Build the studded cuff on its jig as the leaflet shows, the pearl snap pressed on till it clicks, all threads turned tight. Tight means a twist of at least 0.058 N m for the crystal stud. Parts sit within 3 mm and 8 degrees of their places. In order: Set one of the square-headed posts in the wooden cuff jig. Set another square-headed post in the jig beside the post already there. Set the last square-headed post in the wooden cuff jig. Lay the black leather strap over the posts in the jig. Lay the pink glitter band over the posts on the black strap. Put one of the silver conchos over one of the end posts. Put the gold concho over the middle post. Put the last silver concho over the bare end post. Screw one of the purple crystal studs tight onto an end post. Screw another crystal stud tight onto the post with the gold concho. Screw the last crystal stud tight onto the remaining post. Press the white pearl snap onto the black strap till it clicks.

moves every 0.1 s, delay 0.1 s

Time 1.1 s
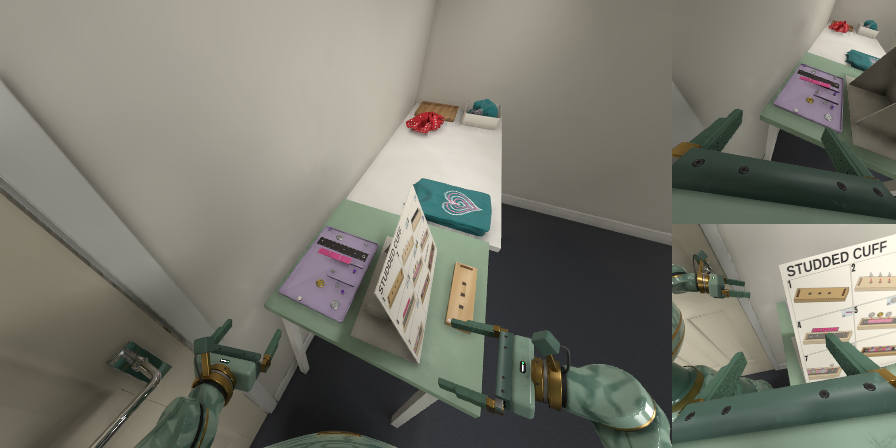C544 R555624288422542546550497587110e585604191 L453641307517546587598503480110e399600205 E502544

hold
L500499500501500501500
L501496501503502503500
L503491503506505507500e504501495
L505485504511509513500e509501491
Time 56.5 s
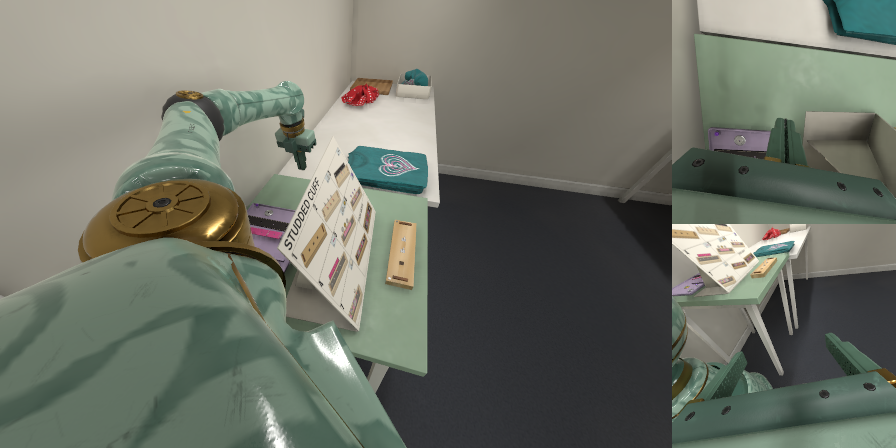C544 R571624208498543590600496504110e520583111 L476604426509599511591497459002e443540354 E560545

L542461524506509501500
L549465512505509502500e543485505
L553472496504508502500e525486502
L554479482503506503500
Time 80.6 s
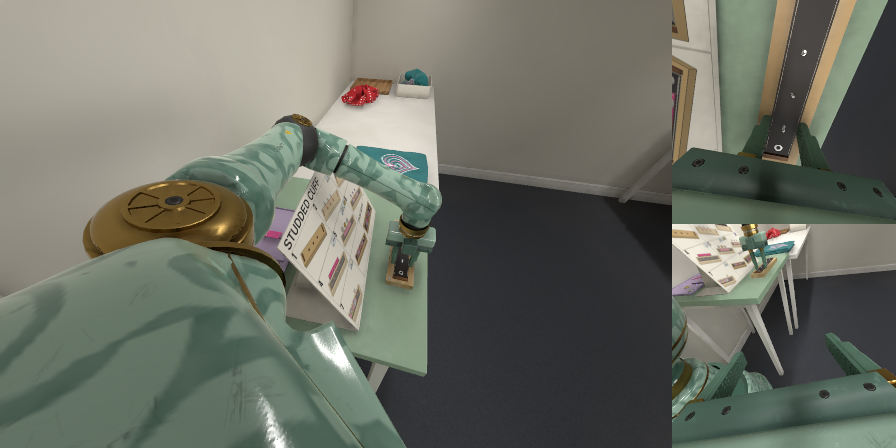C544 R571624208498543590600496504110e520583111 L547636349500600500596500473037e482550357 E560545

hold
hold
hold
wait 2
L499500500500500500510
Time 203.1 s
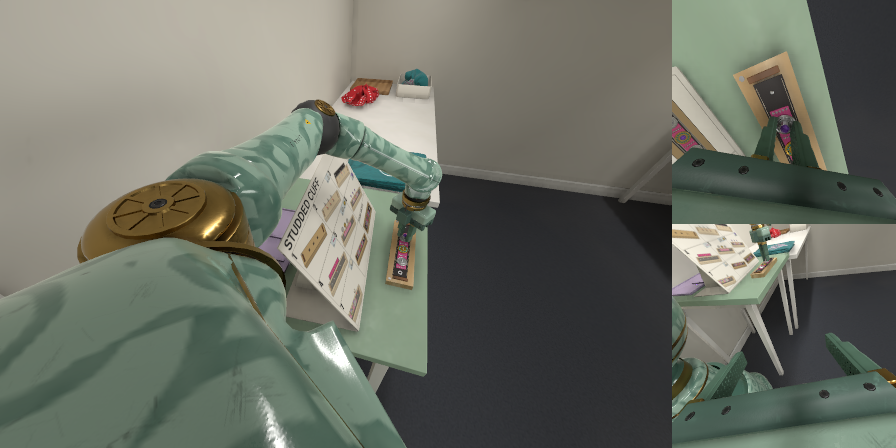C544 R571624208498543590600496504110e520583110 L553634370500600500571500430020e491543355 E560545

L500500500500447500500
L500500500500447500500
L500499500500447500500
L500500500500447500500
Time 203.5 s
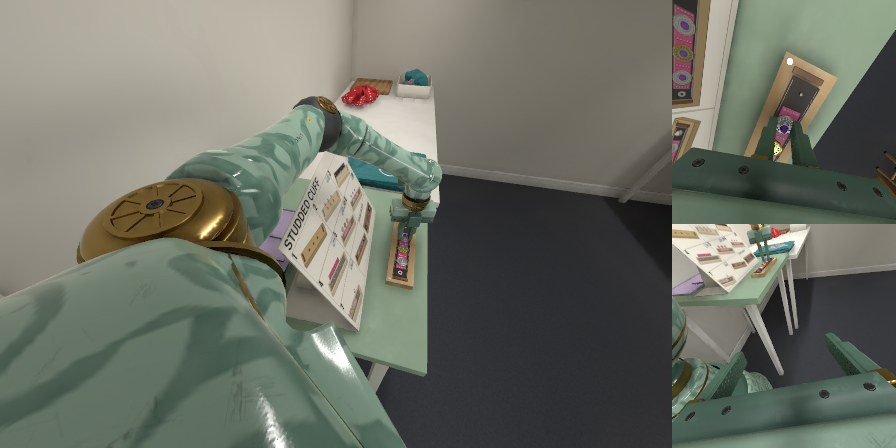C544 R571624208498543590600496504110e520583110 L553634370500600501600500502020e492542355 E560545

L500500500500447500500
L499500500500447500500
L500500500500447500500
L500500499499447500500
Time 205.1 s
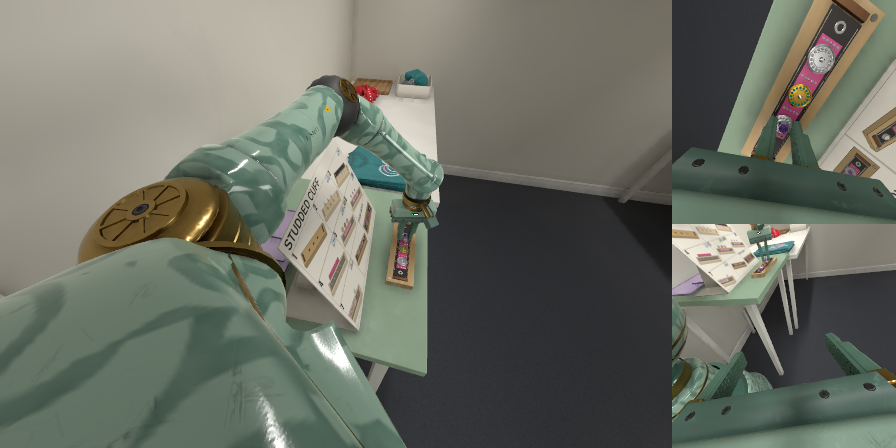C544 R571624208498543590600496504110e520583111 L553633370499600501400499493020e499534352 E560545

L499500500500447500500
L499500500500459500480
L500500499500481500500
L500500499500495500500
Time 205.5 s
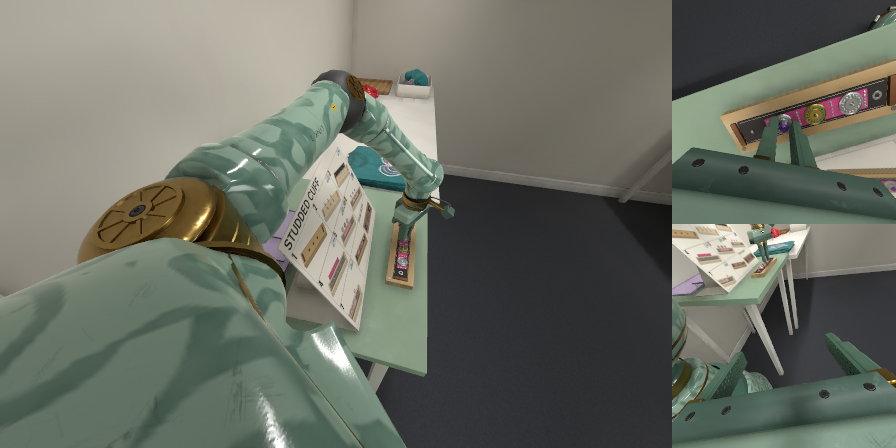C544 R571624208498543590600496504110e520583111 L553633371499600500430500428012e501532351 E560545

L500501500
hold
L500502500
hold
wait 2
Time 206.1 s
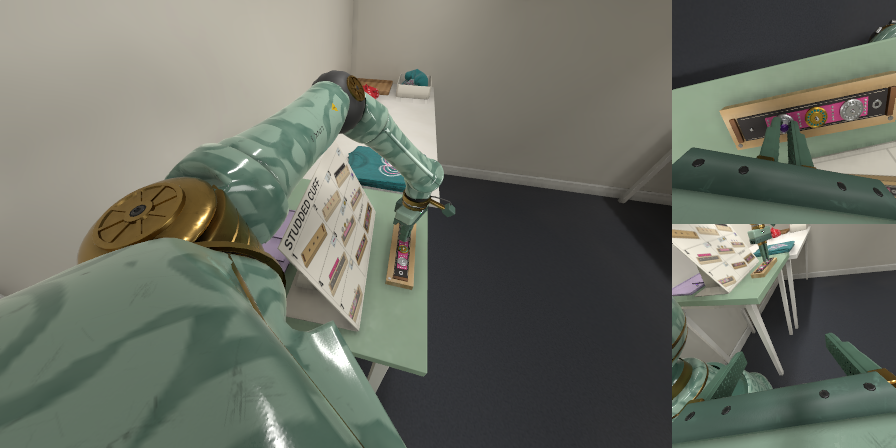C544 R571624208498543590600496504110e520583111 L553633371499600500434500425012e501532351 E560545

hold
L500502500500513500500
L500502500500535500500
L500502500500551500500
L499501500500556500500
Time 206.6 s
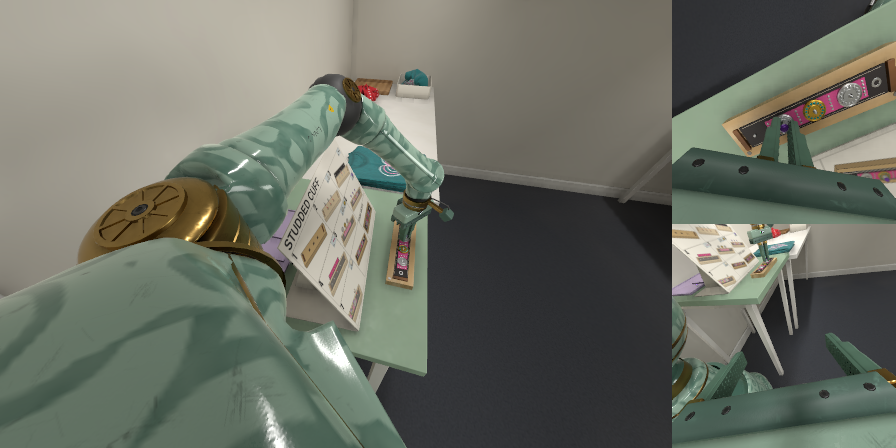C544 R571624208498543590600496504110e520583111 L553633371499600501413500451012e500533352 E560545

L499501500500557500500
L499502500500556500500
L499501500500556500500
L499501500499556500500
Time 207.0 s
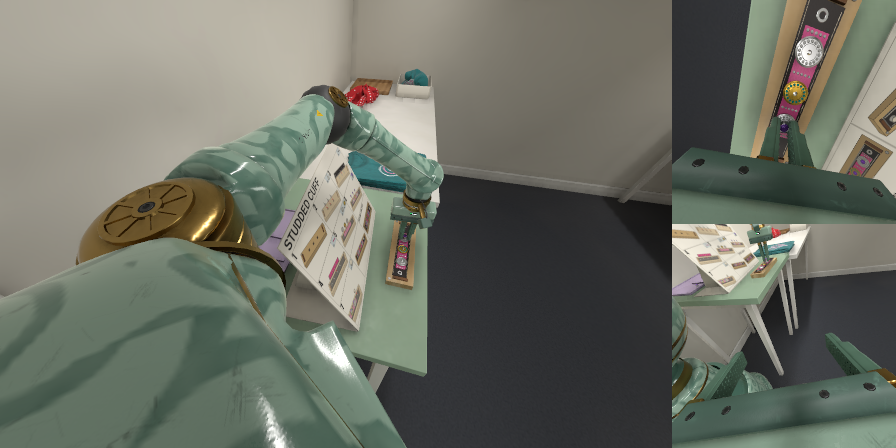C544 R571624208498543590600496504110e520583111 L553634371500600501405499531012e496538354 E560545

L499501500500557500500
L499502500500557500500
L499501500500556500500
L499501500500556500500
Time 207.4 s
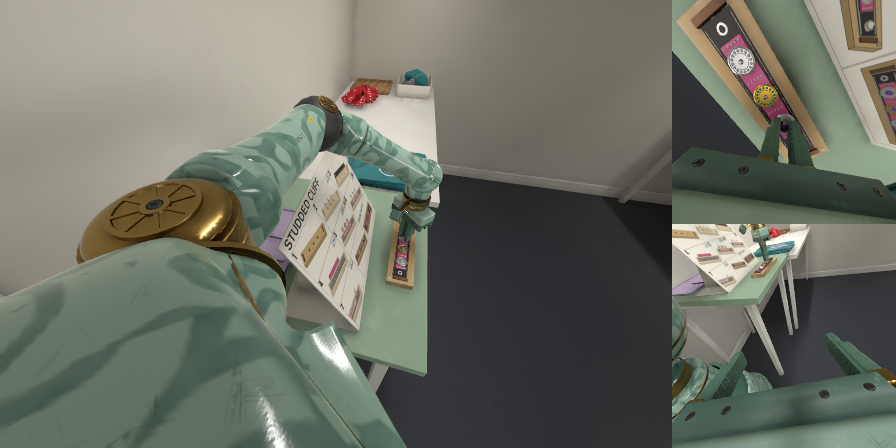C544 R571624208498543590600496504110e520583111 L553634370500600501460499592012e492542355 E560545

L499501500501556500500
L499501501501557500500
L499501501501556501500
L499501501501556501500
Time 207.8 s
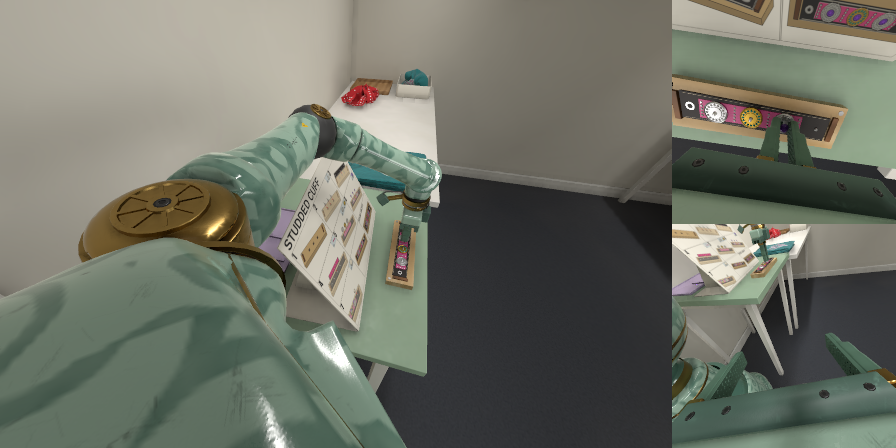C544 R571624208498543590600496504110e520583111 L553634370501600500541499591012e490546355 E560545

L500501501500556500500
L500500501500556500500
L500500501500556500500
L500500501500555500500
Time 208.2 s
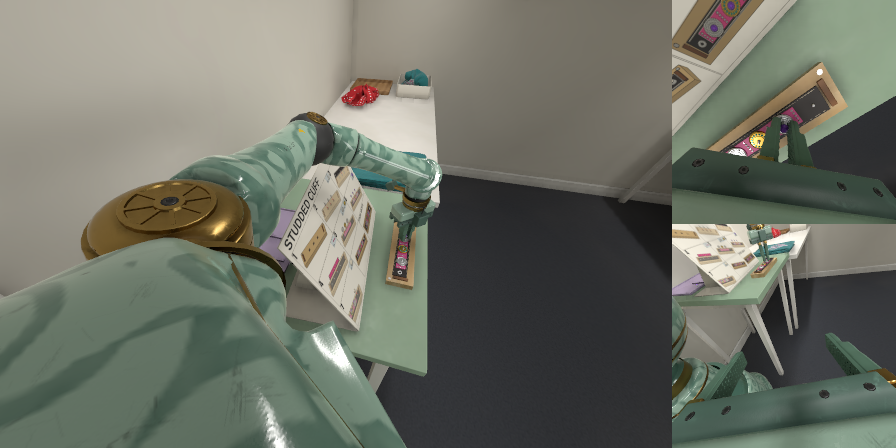C544 R571624208498543590600496504110e520583111 L553634370500600500595500530012e489549355 E560545

L499500501501556499500
L500500501501556499500
L500500500500555500500
L500500500500556500500
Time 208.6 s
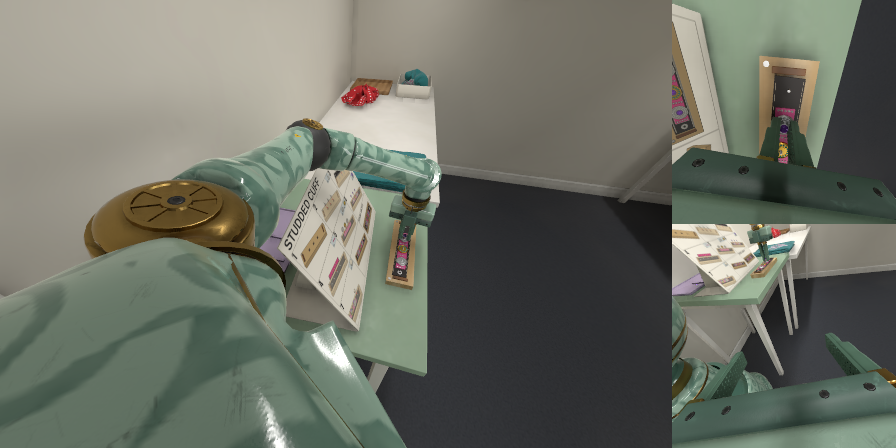C544 R571624208498543590600496504110e520583111 L553634370500600500586500449012e487552355 E560545

L499501500500551500500
L499501500500541500500
L499502501500531500500
L499502501500523500500
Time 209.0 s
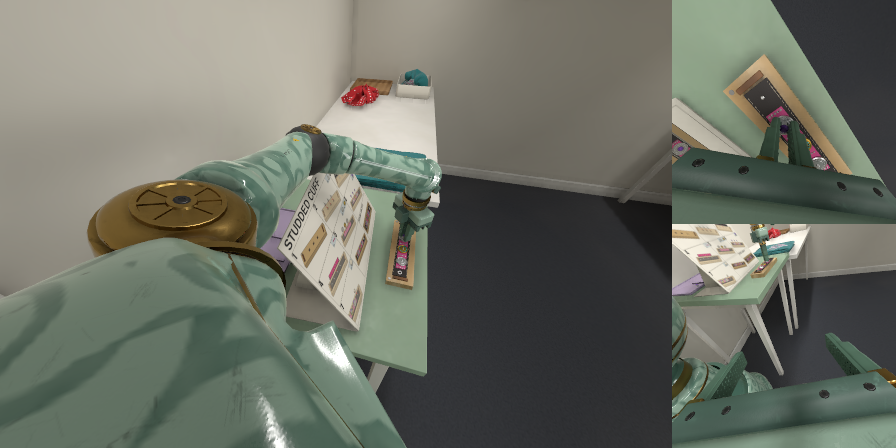C544 R571624208498543590600496504110e520583111 L553634370500600500535500406012e487554355 E560545

L499502501501516500500
L499502501500510500500
L499502501500506500500
hold
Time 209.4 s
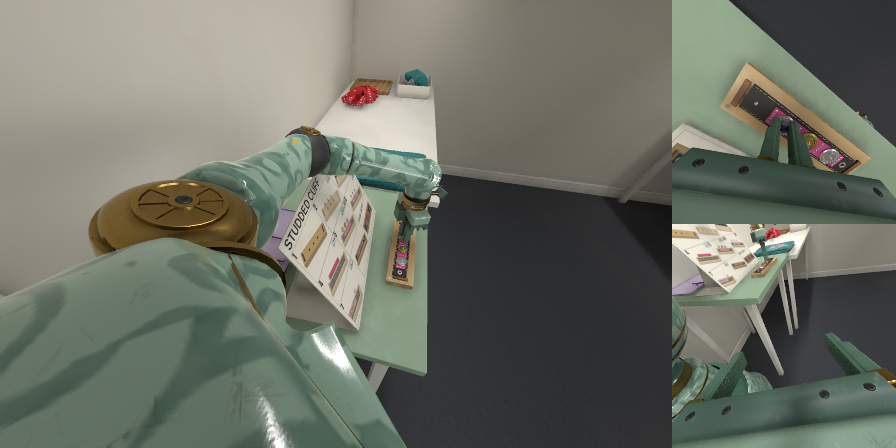C544 R571624208498543590600496504110e520583111 L553634370500600500514500401012e487555355 E560545

hold
hold
L500500500500500500510
hold
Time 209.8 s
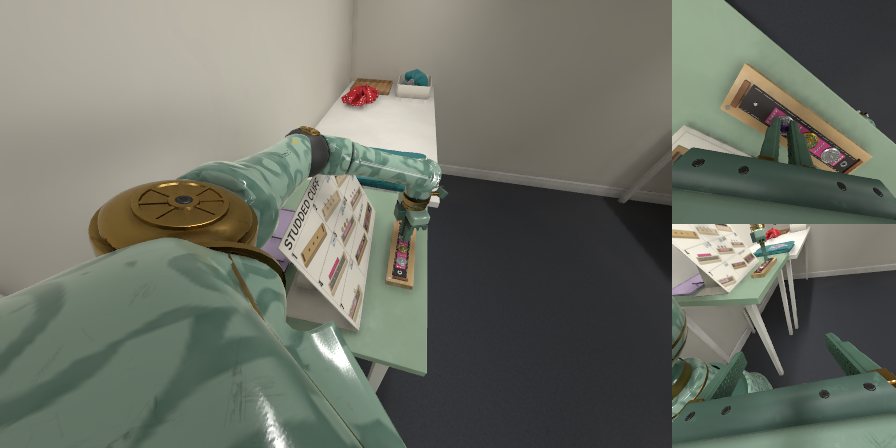C544 R571624208498543590600496504110e520583111 L553634370500600500513500401011e486555355 E560545

hold
hold
L500498500
L500490501
L500480504503501499500
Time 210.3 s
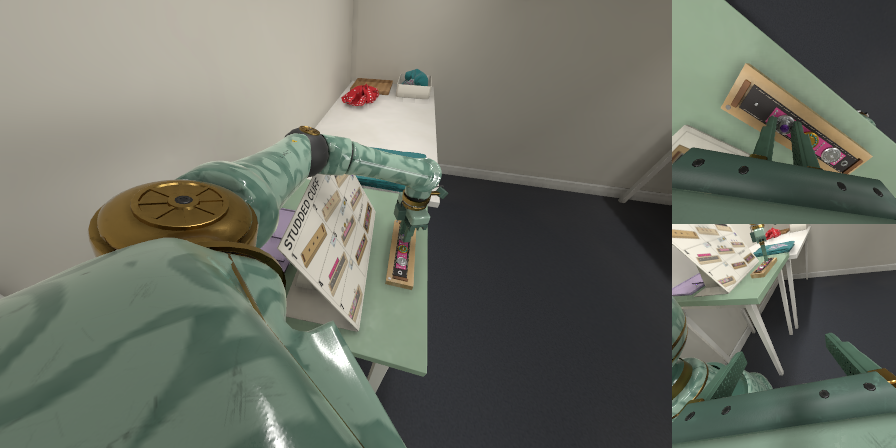C544 R571624208498543590600496504110e520583110 L553633370500600500513500401021e486555355 E560545

L502474515511506496500
L503472524517510494500
L502473520517510494500
L500477511514508496500
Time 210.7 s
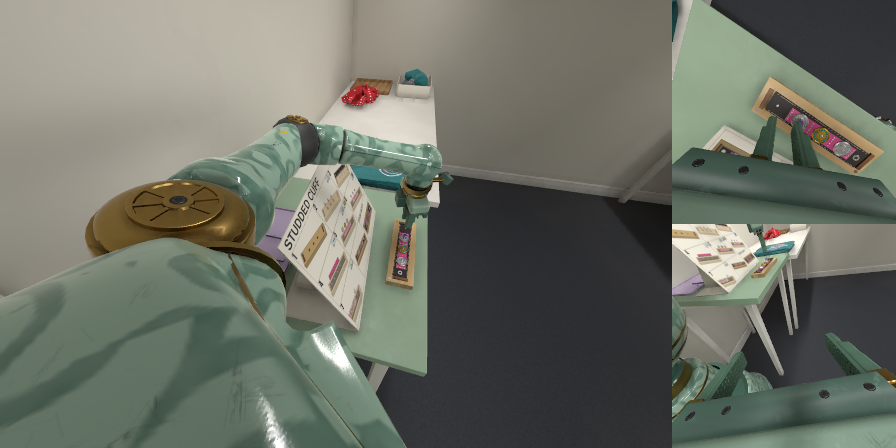C544 R571624208498543590600496504110e520583110 L554622377507598517503517401021e482551356 E560545

L500486504508504498500
hold
hold
hold
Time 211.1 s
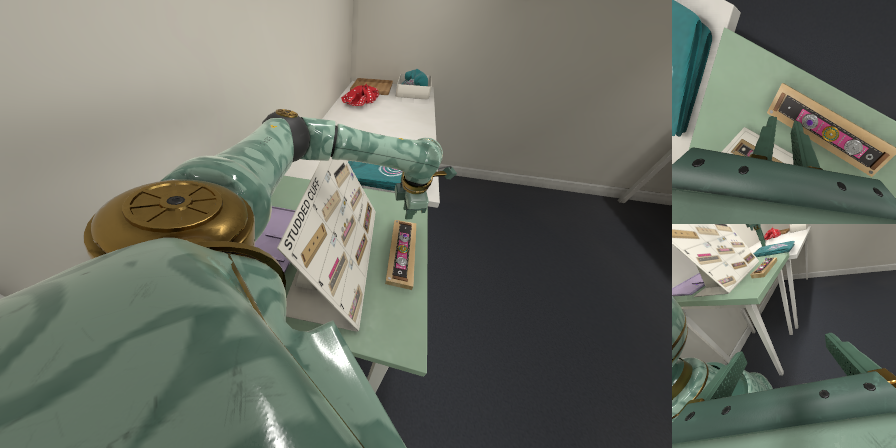C544 R571624208498543590600496504110e520583111 L554617379511596526499526404021e478549357 E560545

L500500500
hold
L500498502500499499500
L500492512501495498500
L499483528502488495500
L497472544503481492500e495499500
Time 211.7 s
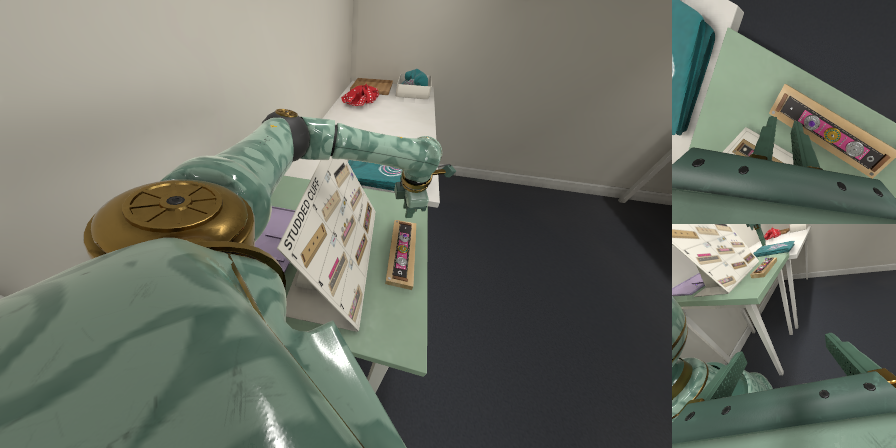C544 R571624208498543590600496504110e520583110 L554616381512596527502527404021e478548357 E560545

L490463559504473489500e494500500
L478457569503467487500e491499500
L463454575502462485500e490498501
L448457574500458484500e489498501
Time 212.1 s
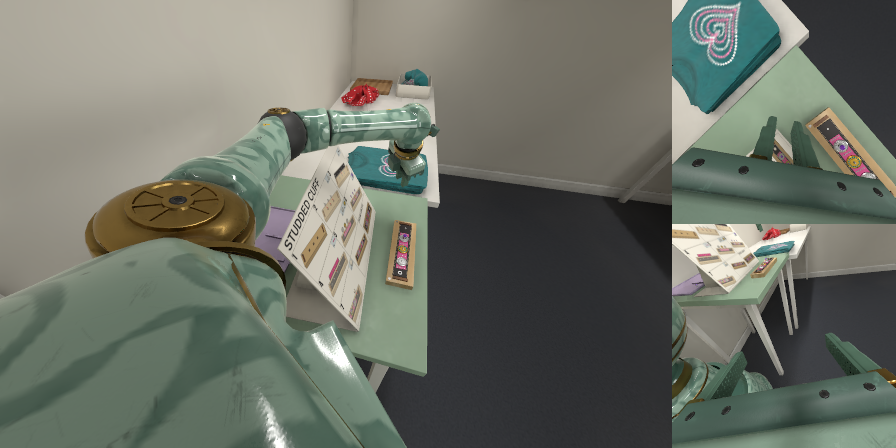C544 R571624208498543590600497504110e520583111 L550602405514592535542527413021e476548358 E560545

L435464566497457483500e489498502
L426472556495457484500e487497500
L424483542493459485500e487497500
L430493528492464486500e488498501
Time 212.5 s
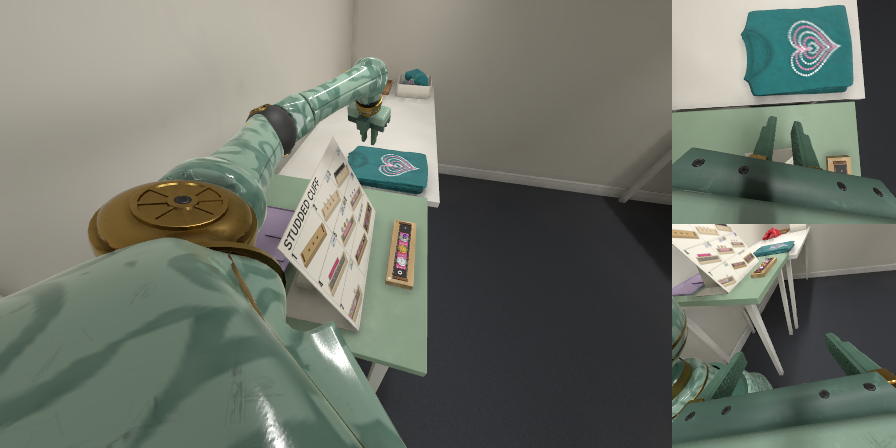C544 R571624208498543590600496504110e520583110 L525586434513591539589507455021e471546358 E560545

L440500518491470488500e491498499
L453504509492477491500e493499500
L468504504495484494500e494500501
L483502502497491497500
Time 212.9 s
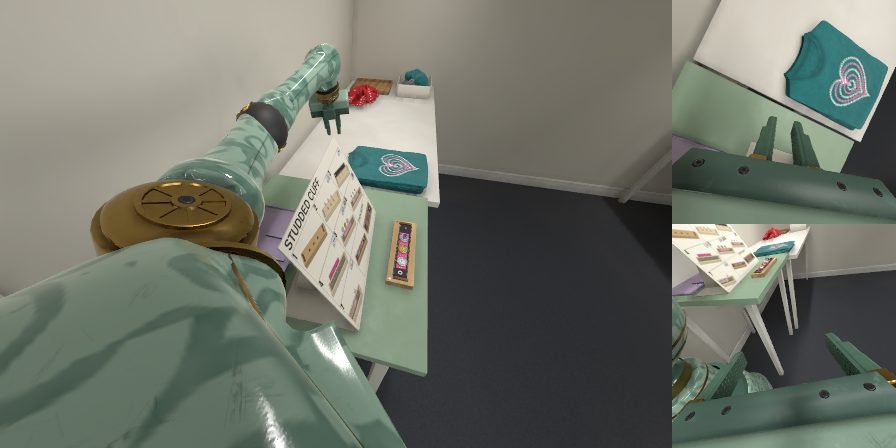C544 R571624208498543590600496504110e520583110 L499585443513594532599486499021e467545358 E560545

L494501500
hold
hold
hold
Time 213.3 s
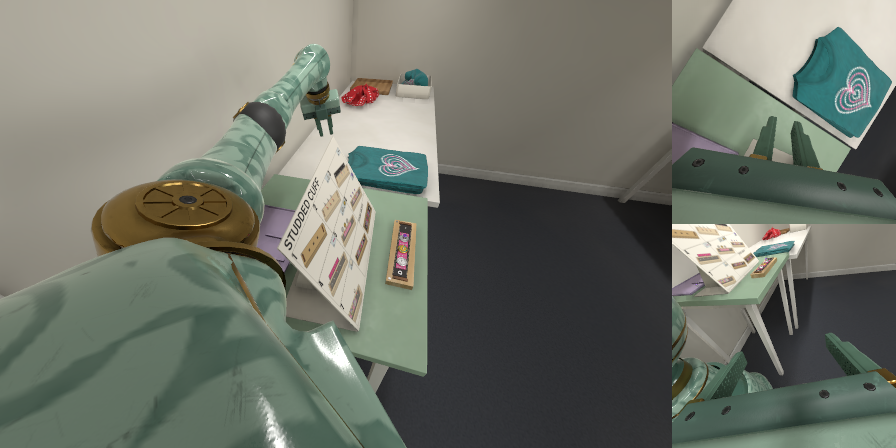C544 R571624208498543590600496504110e520583110 L495586443514594530598484507021e467545358 E560545

L494507496499496500500
L489515492497493499500
L487519491497492498500
L487519491497492498500
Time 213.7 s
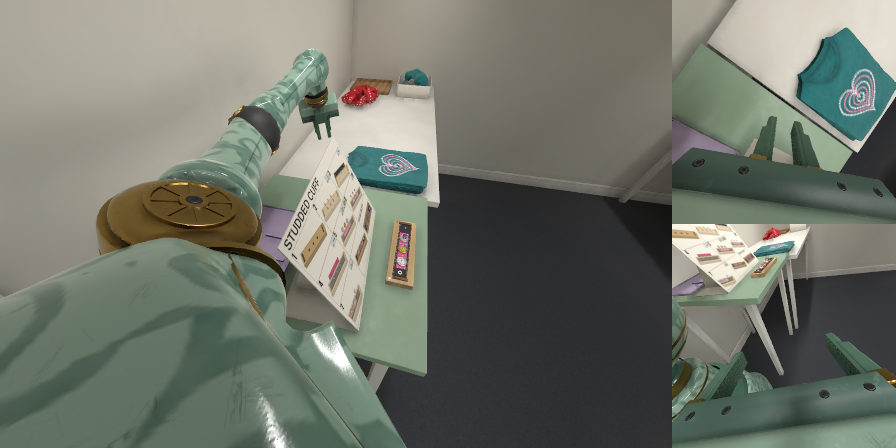C544 R571624208498543590600497504110e520583110 L493589442512595529598484513021e463547358 E560545

L487519491496492498500
L487519490496492498500
L485521485496491498500
L483523478495489499500
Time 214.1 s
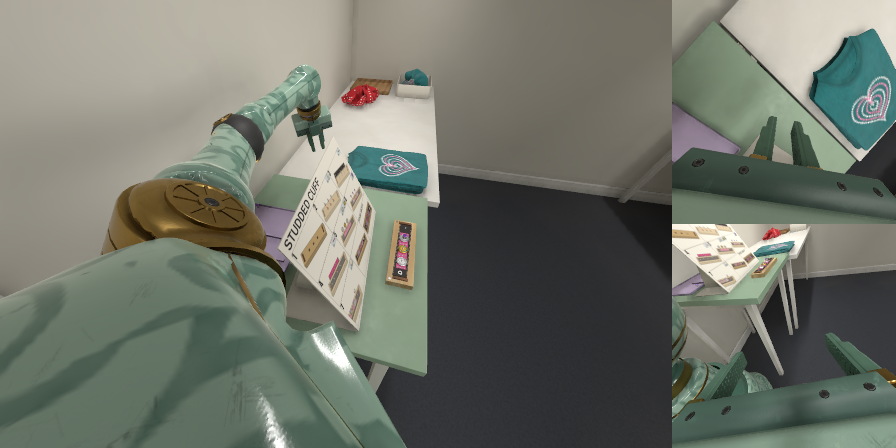C544 R571624208498543590600497504110e520583110 L487598438511596526595482526021e455550356 E560545

L479527468494485498500
L477531458493483498500
L476530449492482498500
L477528444492482498500e482448489
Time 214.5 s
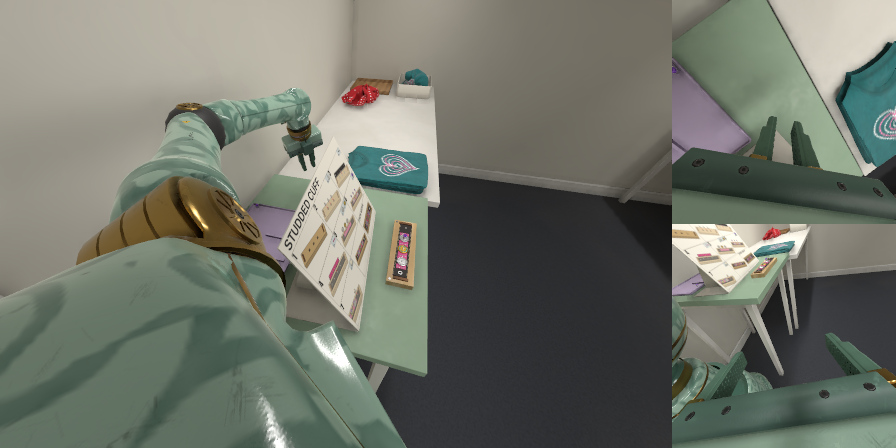C544 R571624208498543590600496504110e521583110 L478610425508597521587483547021e438541352 E560545

L477524441492482499500
L479520440493483499500
L481517438494484499500
L483515437494484500500
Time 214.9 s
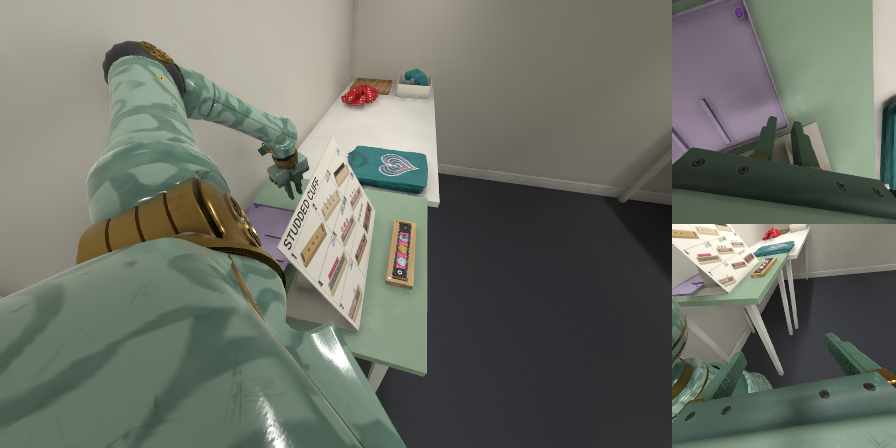C544 R571624208498543590600496504110e520583110 L468620401505599514571487569021e433521347 E560545

L485512437494485500500
L486511436494486500500
L488509436495486500500
L489509436495486501500
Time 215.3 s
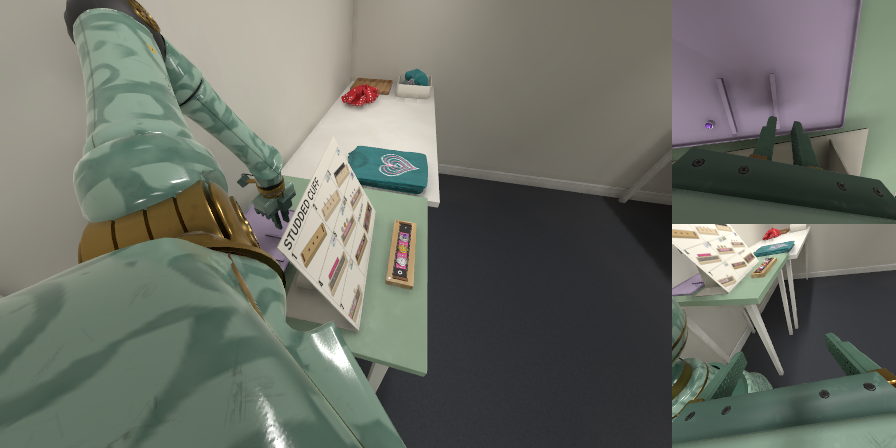C544 R571624208498543590600496504110e520583110 L461626374503600507553492584021e434509344 E560545

L492510442495487501500
L494512451495488501500
L496515468497492500500
L498516484499496500500
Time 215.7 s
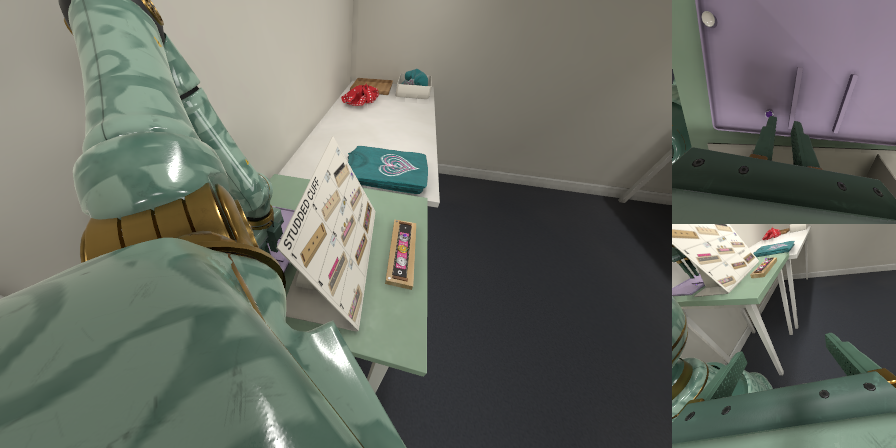C544 R571624208498543590600497504110e520583110 L456630350500600501536499593021e435506343 E560545

L500511494499498500500
hold
hold
hold
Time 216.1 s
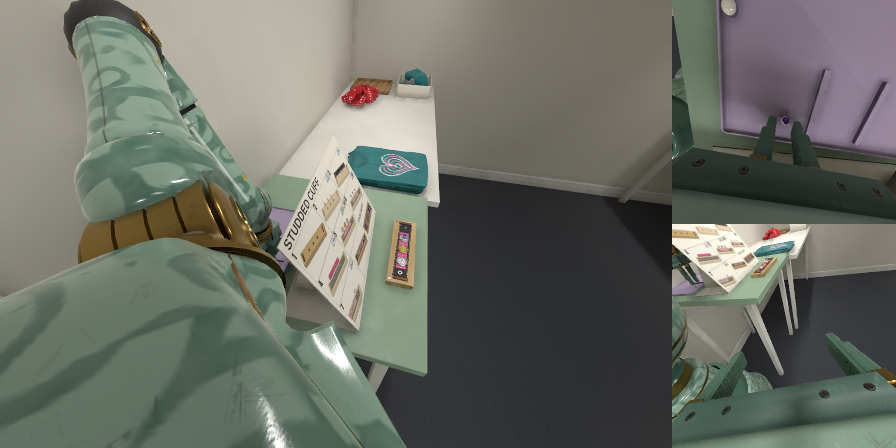C544 R571624208498543590600496504110e520583110 L456635346500600500532500595021e432512344 E560545

hold
L499502501
L498503502500500501500
L498504502
L498504502
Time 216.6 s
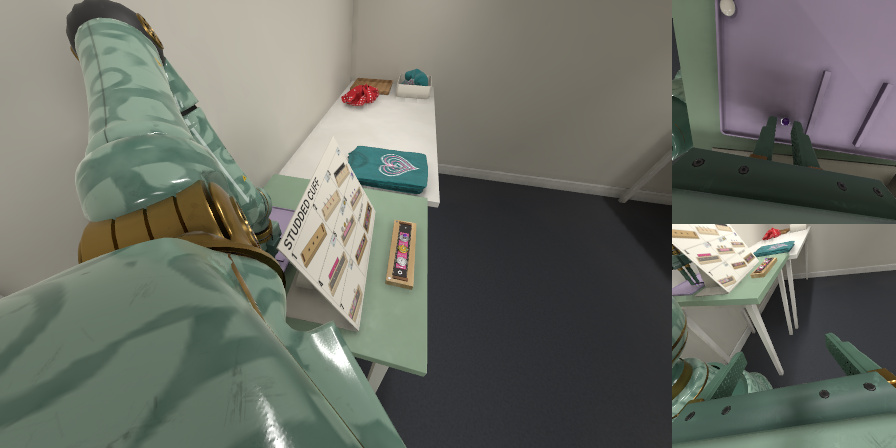C544 R571624208498543590600496504110e520583110 L456636346500600500532500595021e432512344 E560545

L499505501
L500505500
L500504500
L500504500
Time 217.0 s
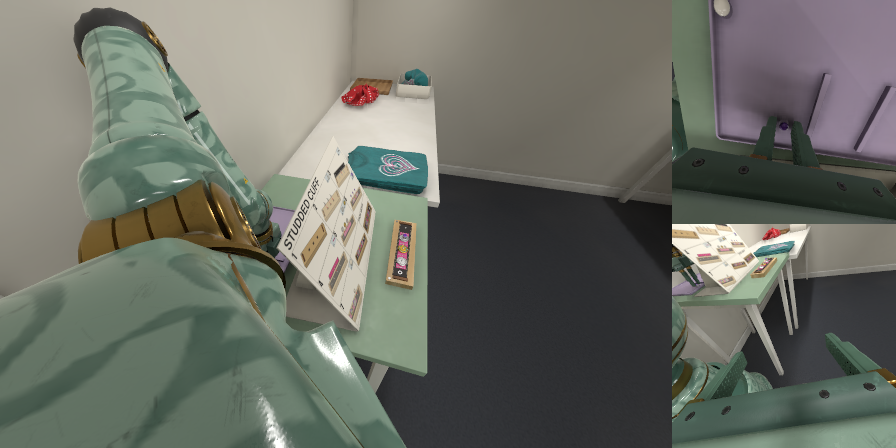C544 R571624208498543590600496504110e520583110 L455638347500600500532500595021e432514345 E560545

L500504500
L500504500
L500504500
L500500500
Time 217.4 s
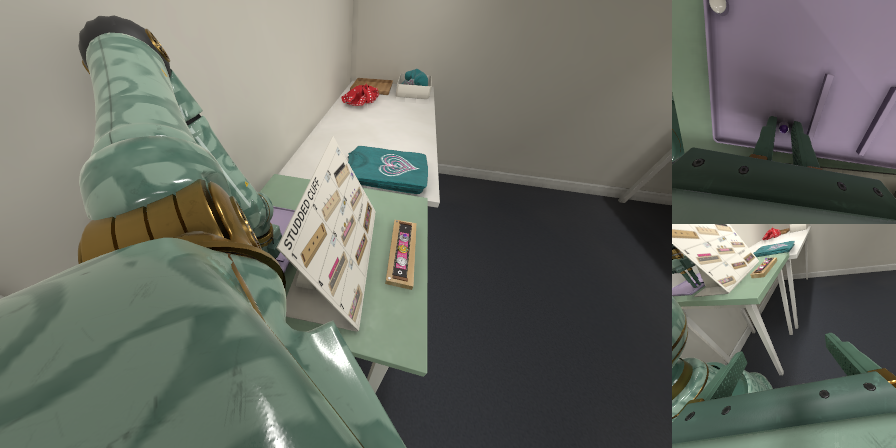C544 R571624208498543590600496504110e520583110 L455640347499600500532500595021e432516346 E560545

hold
hold
hold
hold
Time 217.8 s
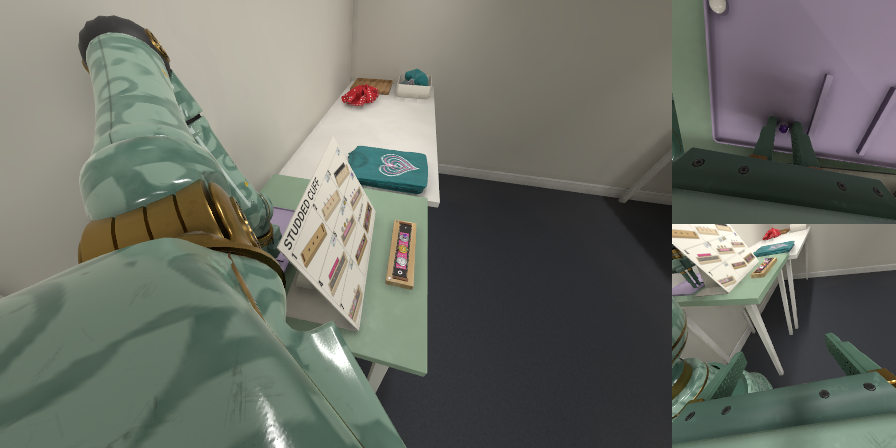C544 R571624208498543590600496504110e520583110 L455639347499600500532500595022e432516345 E560545

hold
L501498499
L501497499
hold
hold
